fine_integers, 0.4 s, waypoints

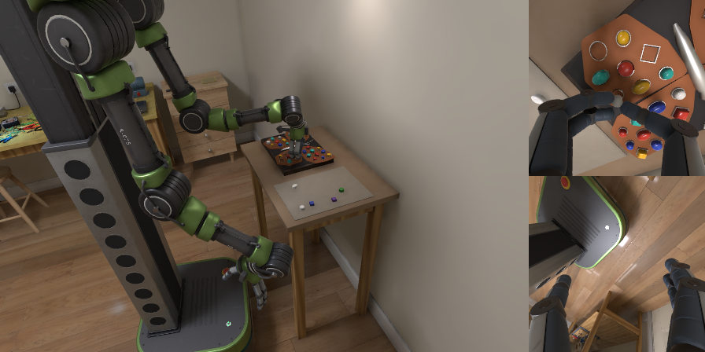R 257 -248 631, -29 8 -95, 73 -63 -28, 126, tips 0 -75 146, 12 74 147, -12 74 147. L 537 192 824, -3 -6 -100, 50 86 -7, 6, tips 0 13 129, 12 -12 131, -12 -10 130. Base. Camera 329 -868 1505, 5 81 -58, 99 -12 -9
25699,-24775,63135,-26430,-12412,3420,12610,0,-7484,14559,1152,7363,14674,-1152,7363,14674,53741,19228,82444,-8178,-30132,1059,631,0,1269,12924,1152,-1182,13071,-1152,-960,13046,0,0,0

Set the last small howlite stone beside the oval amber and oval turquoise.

25711,-24782,63159,-26408,-12458,3361,12610,0,-7483,14560,1152,7361,14675,-1151,7361,14675,53754,19209,81877,-8161,-30123,1037,409,0,1083,12945,1151,-1045,13015,-1151,-969,13071,-12,-37,1
